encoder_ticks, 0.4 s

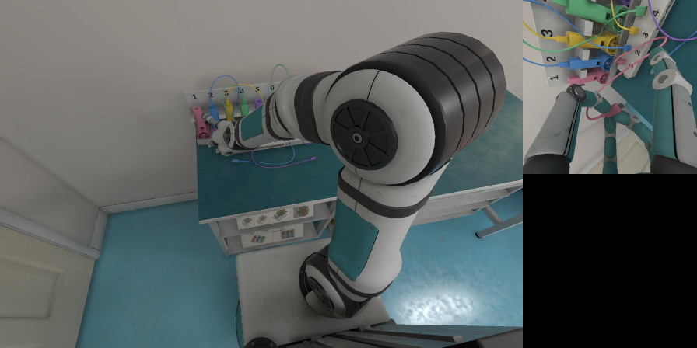R joints -24 7 132 26 -7 -152, 577 217 184, 69 25 -68, -67 59 -46, 10, tips 0 -13 132, 90 -29 145, 7 11 132, -7 11 132, -89 -29 145. Torso joints 622. Base. Head -10 56. Camera 11 175 756, 55 -10 -83, -17 -99 0
1774,2126,3551,2343,1970,323,10,0,-13,132,90,-29,145,7,11,132,-7,11,132,-89,-29,145,622,0,0,2048,1936,2682

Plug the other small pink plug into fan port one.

1693,2247,3502,2340,1650,612,0,0,-2,124,90,-29,145,2,3,125,-2,1,125,-89,-29,145,622,0,0,2048,1936,2682
